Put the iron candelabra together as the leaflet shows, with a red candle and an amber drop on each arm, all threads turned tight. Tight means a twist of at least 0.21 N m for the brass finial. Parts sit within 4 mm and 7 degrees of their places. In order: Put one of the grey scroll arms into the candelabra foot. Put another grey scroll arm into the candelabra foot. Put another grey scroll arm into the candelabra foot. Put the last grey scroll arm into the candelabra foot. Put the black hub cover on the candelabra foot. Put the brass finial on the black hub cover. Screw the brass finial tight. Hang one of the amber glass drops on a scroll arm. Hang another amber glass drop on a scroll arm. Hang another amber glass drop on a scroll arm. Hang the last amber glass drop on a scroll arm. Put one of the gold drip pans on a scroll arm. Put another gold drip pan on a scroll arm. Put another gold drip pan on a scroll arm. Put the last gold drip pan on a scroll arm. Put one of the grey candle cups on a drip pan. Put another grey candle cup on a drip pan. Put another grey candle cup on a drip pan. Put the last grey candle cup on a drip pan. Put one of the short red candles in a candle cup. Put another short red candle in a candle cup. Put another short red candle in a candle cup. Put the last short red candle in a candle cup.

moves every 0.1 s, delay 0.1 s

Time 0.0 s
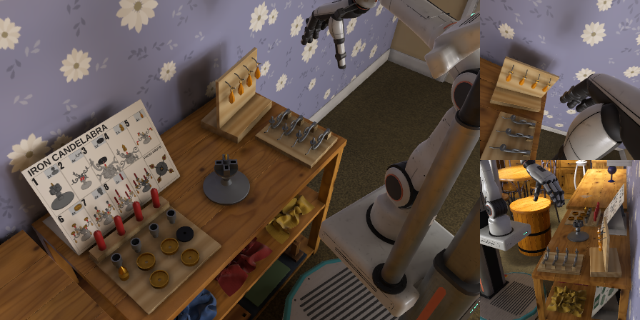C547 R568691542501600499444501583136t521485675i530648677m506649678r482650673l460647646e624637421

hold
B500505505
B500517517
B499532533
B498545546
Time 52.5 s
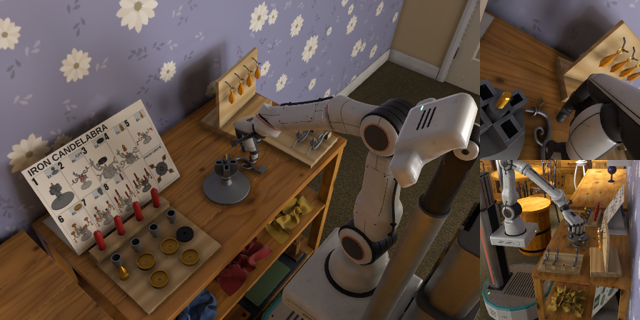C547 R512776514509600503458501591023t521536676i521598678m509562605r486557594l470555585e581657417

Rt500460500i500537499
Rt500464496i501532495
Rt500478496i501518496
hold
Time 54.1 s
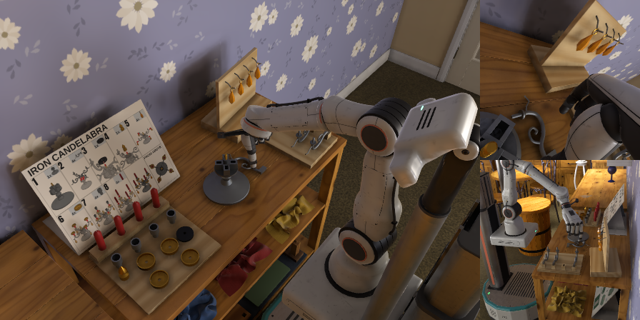C547 R515774514509600501495500600058t521511677i521619678m509562605r486557594l470555585e579657417

R504497500500513499500t500508497i501488481
R503497500500513500500t501509491i501494489
R503499500500513500500t501510482i501497491
R502499500500513500500
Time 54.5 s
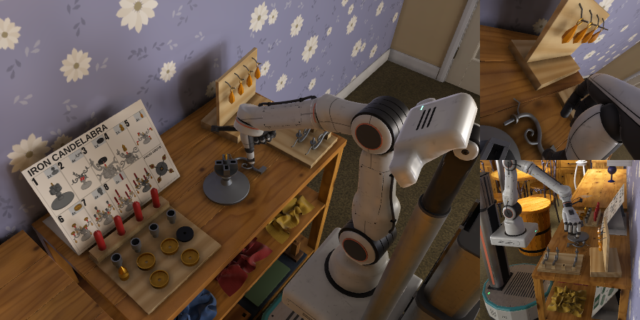C547 R516773514508600499516499599037t522523673i522602661m509562605r486557594l470555585e577658419

R502500499499514500500t500504490
R502501498499513500500t499501500i500499500
R502501498500513499500t500505501i501495499m500500497r499501497l500501498
R501501499500513499500t501501499i500499500m499500500r499500500l500501500
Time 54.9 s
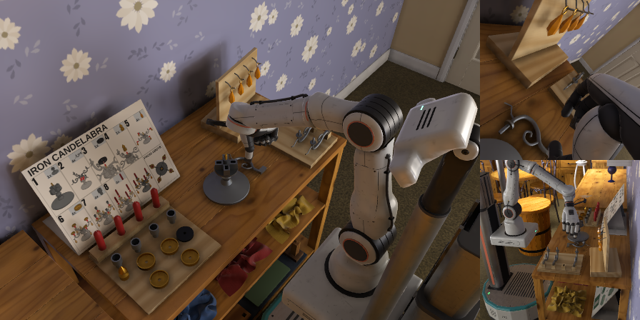C547 R517773513508600497536500593029t522531658i523601657m509562605r486557594l470555585e573658422

R501502499500513500500t501500496i500501500l500500501
R502501499500513500500t501499496m500500502
R502501498500513500500
R501501498500513500500
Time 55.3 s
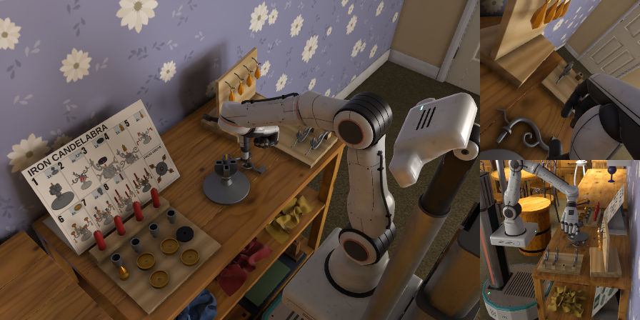C547 R517773513507600496554499584027t523532656i523600657m508562605r486557594l470556585e568660426

R501501499500514500500
R502501499500513499500
R502502499500512499500
R502501498500511500500
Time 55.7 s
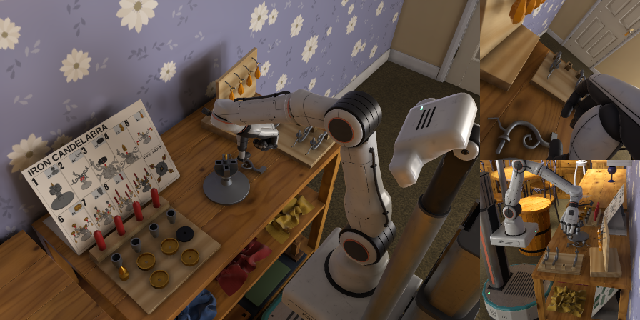C547 R517774512506600496569499573027t523532655i523600657m509562606r486557594l470555585e564662429

R501500499
hold
R501500500499500500500
hold
